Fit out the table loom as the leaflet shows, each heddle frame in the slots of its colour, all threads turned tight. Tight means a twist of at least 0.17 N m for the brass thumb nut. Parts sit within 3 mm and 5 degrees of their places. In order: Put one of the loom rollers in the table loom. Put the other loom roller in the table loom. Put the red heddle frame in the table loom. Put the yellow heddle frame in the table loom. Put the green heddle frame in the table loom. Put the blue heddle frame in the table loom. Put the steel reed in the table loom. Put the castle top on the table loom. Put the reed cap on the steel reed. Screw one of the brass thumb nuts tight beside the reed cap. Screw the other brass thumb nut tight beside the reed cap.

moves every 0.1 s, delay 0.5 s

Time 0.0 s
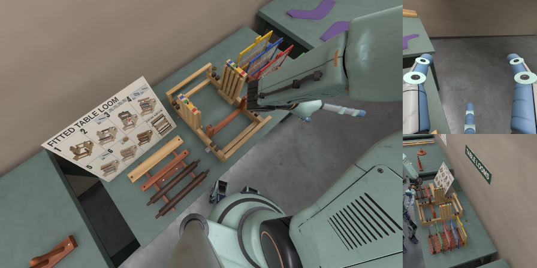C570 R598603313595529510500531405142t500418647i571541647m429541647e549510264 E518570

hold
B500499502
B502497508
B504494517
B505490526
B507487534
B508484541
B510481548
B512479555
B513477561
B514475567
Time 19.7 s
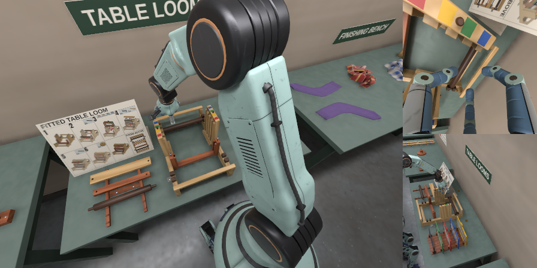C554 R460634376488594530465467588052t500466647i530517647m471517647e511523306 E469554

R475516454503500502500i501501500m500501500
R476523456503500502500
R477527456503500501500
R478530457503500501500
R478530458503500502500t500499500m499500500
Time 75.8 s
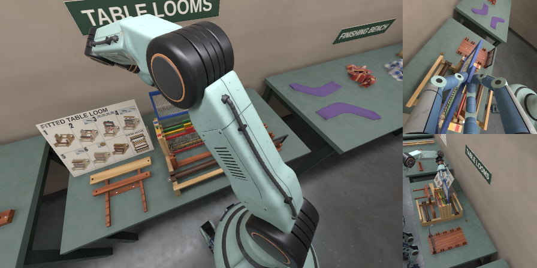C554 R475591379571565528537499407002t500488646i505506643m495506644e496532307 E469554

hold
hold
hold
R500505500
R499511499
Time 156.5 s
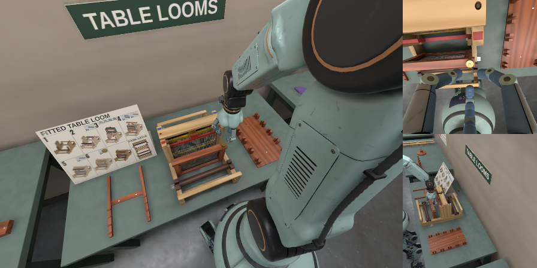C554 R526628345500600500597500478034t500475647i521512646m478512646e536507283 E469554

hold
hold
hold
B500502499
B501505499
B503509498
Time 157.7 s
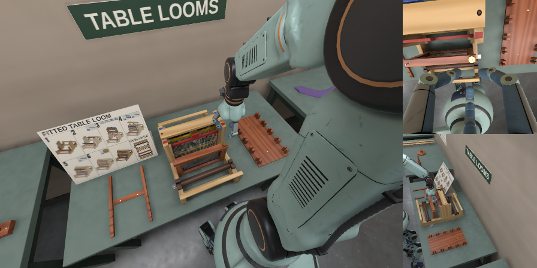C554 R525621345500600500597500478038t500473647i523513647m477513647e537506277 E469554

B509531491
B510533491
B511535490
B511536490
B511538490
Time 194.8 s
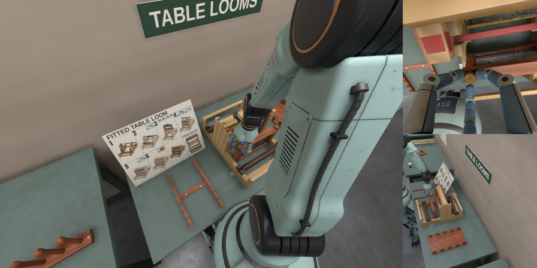C554 R544648342500600500600500497027t500477647i519510646m482511646e539511296 E469554

R500500500500445500500
R500500500500444500500
R498500500500444499500
R499500500500445499500
R500500501501444500500
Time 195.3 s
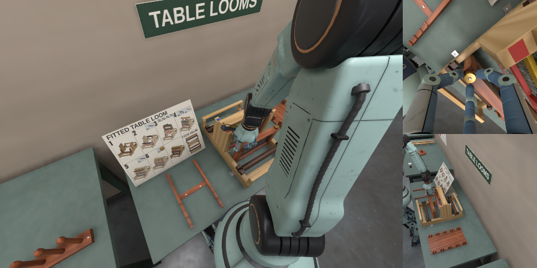C554 R544648342499600501553500585029t500478647i520511646m481511647e539511296 E469554

R501500500501444500500
R500500500500444500500
R500500500500445500500
R500500500500445500500
R500500500501444500500
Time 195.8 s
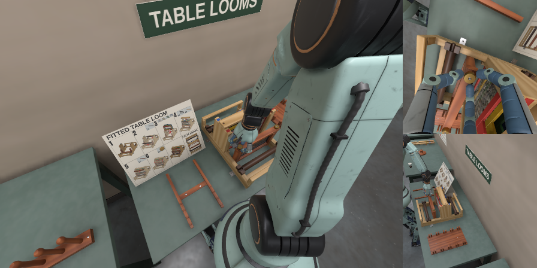C554 R544648342499600500454500589029t500478647i519511646m481512647e539511296 E469554

R500500500501444500500
R500499500500444499500
R498499500500443499500t500506499i496498500m505500500
R499500500501444500500t500506500m504498500
R501500500501449500500
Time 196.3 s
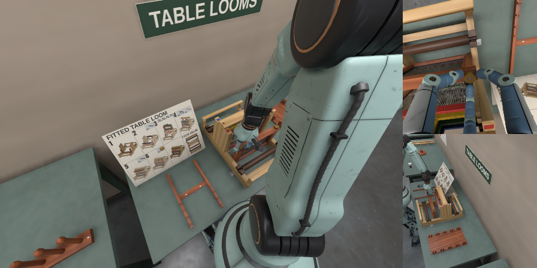C554 R544648342499600499400499505029t500478647i520511646m481512647e539511296 E469554

R501500500500468500500t500499500i496498500m504498500
Ri496498500m501500500
Ri496498500
Rt500504499i497498498m504498498
R500501500500504500500t500507498i494497497m508496497
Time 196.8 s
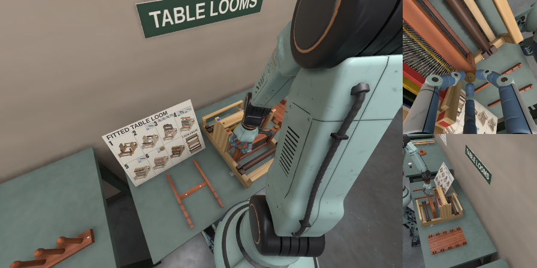C554 R544648342499600500446500416021t500482647i517510646m484509647e539511296 E469554

R500501500500522500500t500506498i496498497m506497497
R500500500500542500500t500505498i495497497m507496497
R500500500500552500500t500505498i493497497m507495496
R500501500499554500500i494498497
R500502500499555500500i494499498
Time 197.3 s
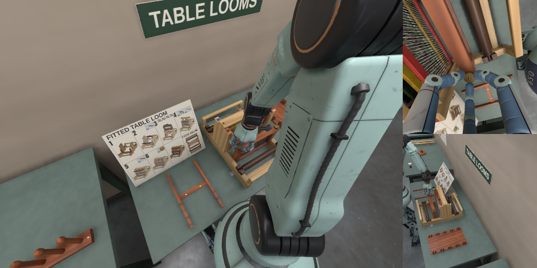C554 R544647342500600499461499408019t500482646i514508647m484508647e539511296 E469554

R500502500499554500500t500503499i495499498m506497498
R500502500500555500500t500504498i494498497m506496497
R500502500500555500500i493497497m507495497
R500502500499555500500t500504499i491497496m508495496
R500502500499554500500
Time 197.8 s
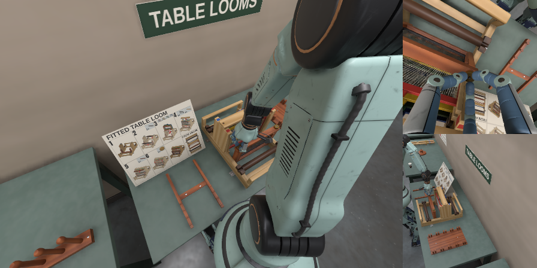C554 R544647342499600500407499465012t500486645i513506645m488507645e539511296 E469554

R500502500499555500500
R500503500500554500500
R500503500500554500500
R500503500500554501500
R500503500500554501500
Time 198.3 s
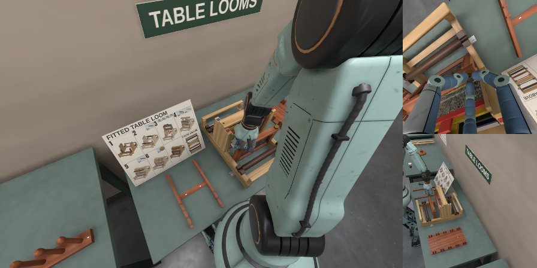C554 R544647342499600500420500561010t500488644i513505645m488508645e539511296 E469554

R500503500500554500500
R500503500499555500500
R500503500499550500500
R500503500500531500500
R500503500500512500500
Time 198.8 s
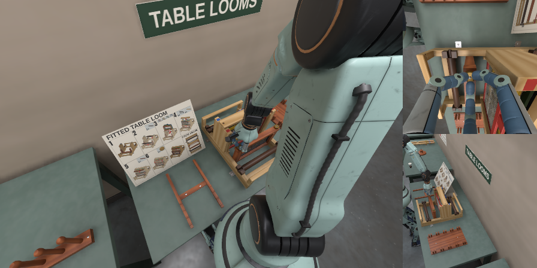C554 R544647342499600500509500600010t500488645i513505645m489508645e539511296 E469554

hold
hold
Rt500506497i488496494m510493494
Rt500513492i479491487m519488487
Rt500516490i475488483m523485483
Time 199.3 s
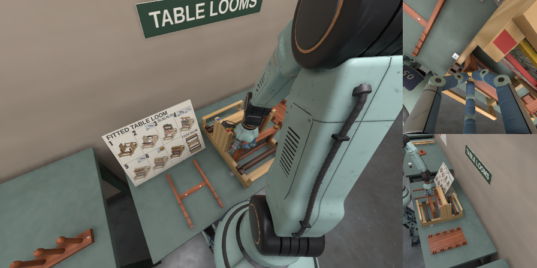C554 R544647342499600500577500564010t500488645i513505645m489508645e539511296 E469554

Rt500517489i474488482m524485482
Rt500518489i474488481m524484481
Ri473487480m525484480
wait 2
R500506500
R500509500500503500500
R499509500500518500500
R499509500500534500500
R499509500499542500500
R499509500499544500500
R500509501499544500500
R500509501500542500500
R500509502500526500500
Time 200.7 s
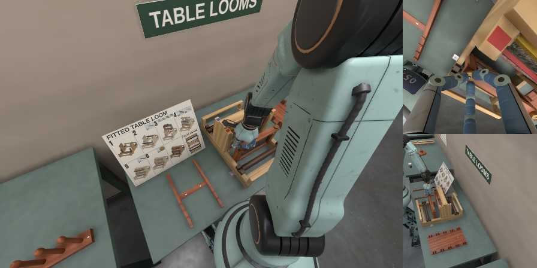C554 R544647342499600501584500554010t500488644i514505645m489508645e539511296 E469554

hold
hold
hold
R500509502499513500500
R500509502499524500500
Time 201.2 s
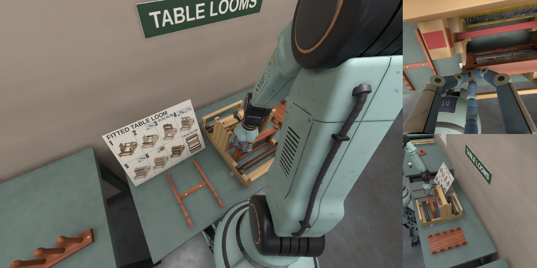C554 R544647342500600501598501480011t500488644i516501645m492511644e539511296 E469554

R500509502499518500500
hold
hold
R501505502500501499500i470491481m520480482
R501502502t500511494i476495487m514484488
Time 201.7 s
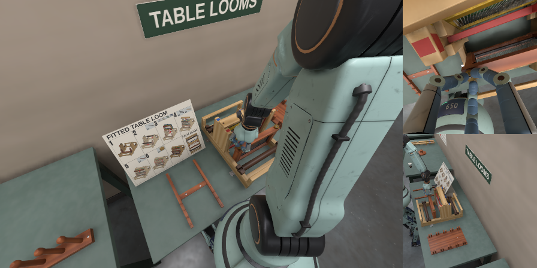C554 R544647342500600501594501466012t500489644i517500644m494512644e539511296 E469554

Rt500498500i491503497m499493498
Rt500488502i502509501m487500502
Rt500486503i505511502m485501503
Rt500485504i507512503m484501503
R500500500t500493502i504507502m490500502
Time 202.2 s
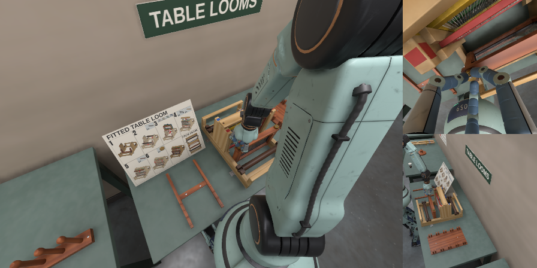C554 R544647342500600501588501452013t500489644i518499645m495513644e538511296 E469554

Rt500499500m497499500
R501500500500488500500t500504499i496499499m504497499
R500501500500466500500t500507498i492495497m509495497
R500500500500451500500t500501500i499499500m501500500
R500500500500446500500t500503499i497498499m503498499
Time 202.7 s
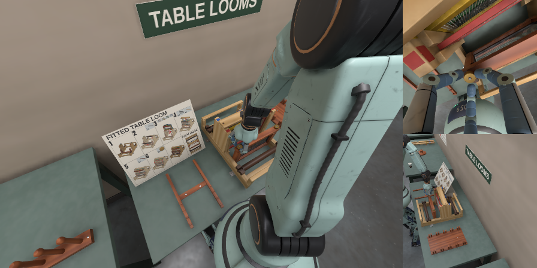C554 R544648342500600501587500451030t500476646i520509646m482513646e538511296 E469554

R500500500500446500500t500503501i499499501m501499501
R500501500500445500500i497499501
R500500500500457500500t500503501i498499501m502499501
R500500500500479500500t500505500i497498500m503498500
Rt500500499i501500500m504498500
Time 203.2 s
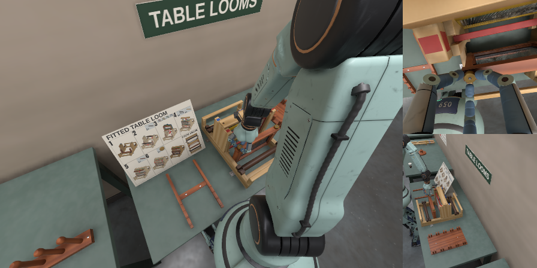C554 R544648342500600501600500503025t500478646i517510646m483510645e538511296 E469554

Rt500501500i499499500m501500500
Rt500504498i495496498m504498498
Rt500507497i492495496m507496496
hold
Rt500505498
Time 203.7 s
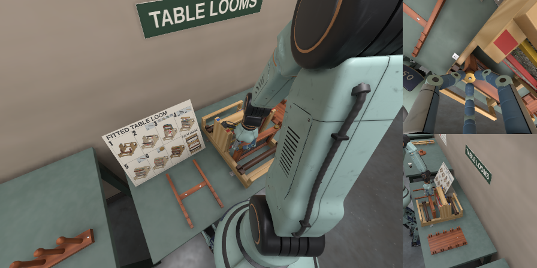C554 R544648342500600500575500566020t500482647i515510647m484509647e538511296 E469554

hold
hold
Rt500503499i495496498m505498498
Rt500504499i494495497m506497497
Rt500504498i492495496m507496496
Rt500504498i491494495m508496496
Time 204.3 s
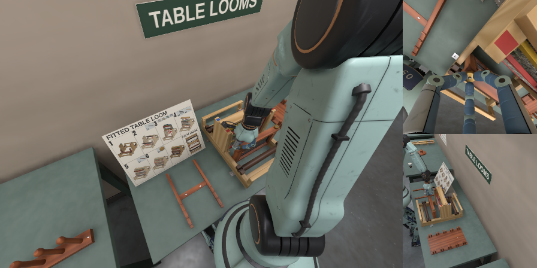C554 R544647342500600500575500566012t500486645i512508645m487507645e538511296 E469554

R500504500t500505498i490494495m509495495
R500508500t500506497i489493494m510495494
R500510500500509500500t500507497m511494494
R500510500500526500500i487492493m513493494
R500510500499538500500t500508496i486492492m513492493
R499510501499543500500t500509496i483492491m513491492
R499510501499534499500
R499510501500518499500t500511495i480494490m513487490
Ri478494489m513486490
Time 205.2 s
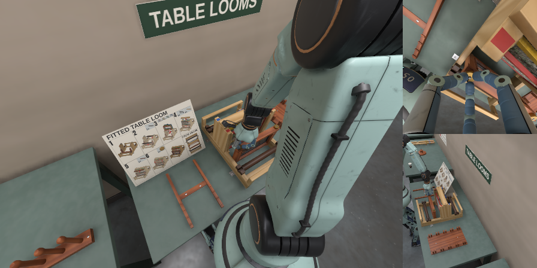C554 R544647342499600501585500553011t500488644i514506645m490508644e539511296 E469554

Rt500512494i477493488m514485489
R500509502499501500500i476493487m514484488
Rt500513493i475492486m515484487
Rt500514493i474492486m516483487
R500507502t500512494i477491488m515487489
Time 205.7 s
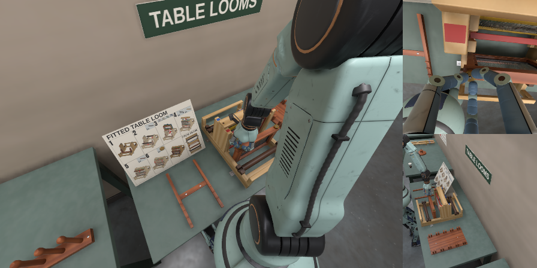C554 R544647342500600501599500511012t500489644i517503645m493512644e538511296 E469554

R500501502t500504498i487496494m506492495
R500499502t500494502i499503500m495499501
Rt500491502i503506501m491502502
Rt500490503i505507502m490501502
Ri504507502m492500502
R500499500t500498501i501504501m496499501
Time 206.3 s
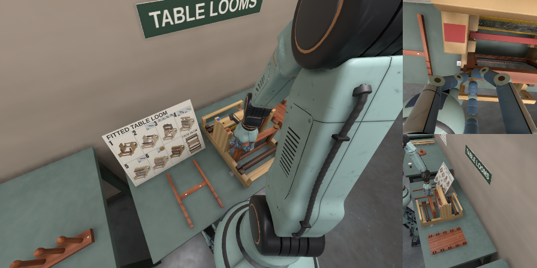C554 R544647342500600501599500511012t500488644i517502645m493511644e538511296 E469554

R500494500t500499500i500503500m498500500
R500484500m499500500
R500475499t500497500i503502500m497502500
R501471498m497501500
R502471496t500495500i505502500m495502500
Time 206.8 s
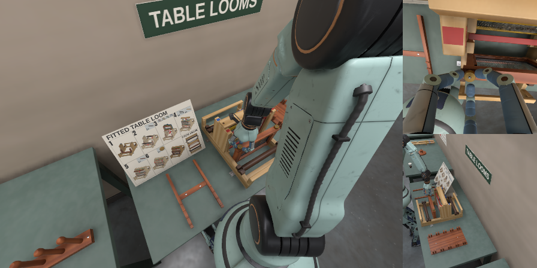C554 R544647342500600500600500510026t500478647i519509646m482511647e538511295 E469554

R503473495
R503476496t500495500i505503500m495503500
R503476496i503502500m497502500
R503476496t500495500i504503500m496503500
R502476495m497502500
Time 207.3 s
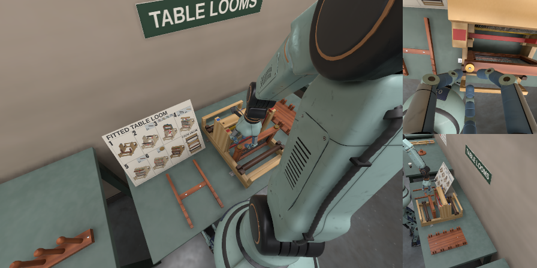C554 R544636341500600501600500510032t500476647i521512646m479512647e538507286 E469554

R502477495t500495500i505503500m495503500
R503477496
R503478496t500496500i504502500m496502500
R503480496
R502487498
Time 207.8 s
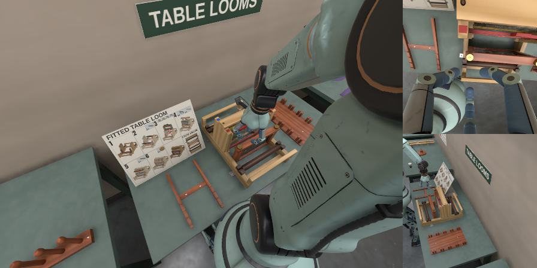C554 R546622339500600501600500510045t500469647i526515646m474515647e538505272 E469554

R501494499
R500499500
hold
hold
hold
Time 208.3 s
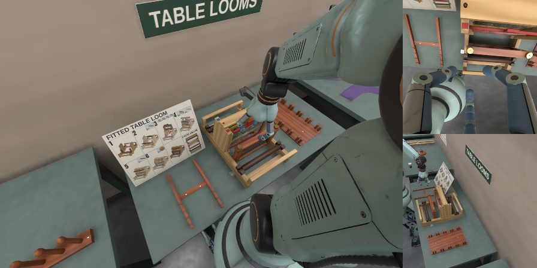C554 R547610337500600501600500510057t500464647i531518646m468518647e537504262 E469554

hold
hold
hold
hold
hold
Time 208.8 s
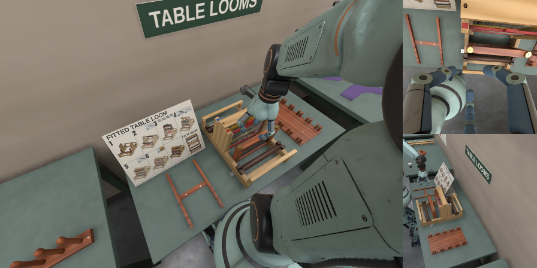C554 R547609336500600500600500510057t500463647i532518646m468518647e537504261 E469554

hold
hold
hold
hold
hold
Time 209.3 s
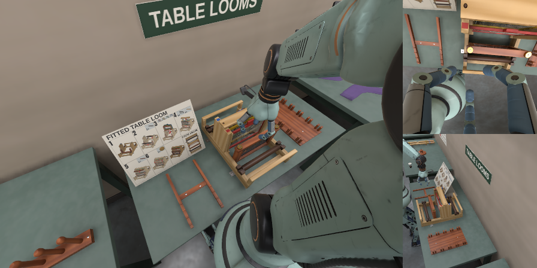C554 R547609336500600500600500510057t500463647i532518646m468518647e537504261 E469554

done
